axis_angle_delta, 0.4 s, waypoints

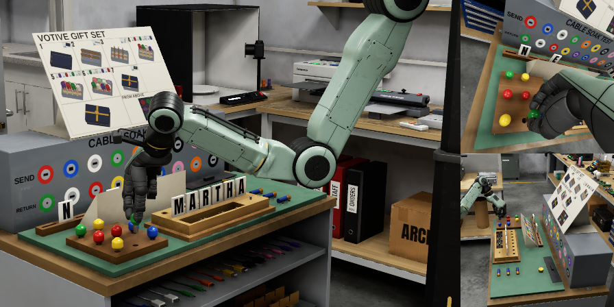R 532 340 109, -4 19 -98, 77 -62 -15, 15, tips 20 37 148, 30 71 150, 8 72 150, -13 50 72. Base. Camera -462 1568 627, 51 -83 -24, -85 -52 1

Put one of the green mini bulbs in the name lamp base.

position: 0.1 -6.2 4.3; rotation: -0.08 -0.04 1.00 11.5; gripper: 0.0; thumb: 0.1 1.2 -0.3; index: -0.1 -0.6 -0.1; middle: 0.0 -0.4 -0.2; ring: 0.0 0.1 -0.4
base: 0.0 0.0 0.0
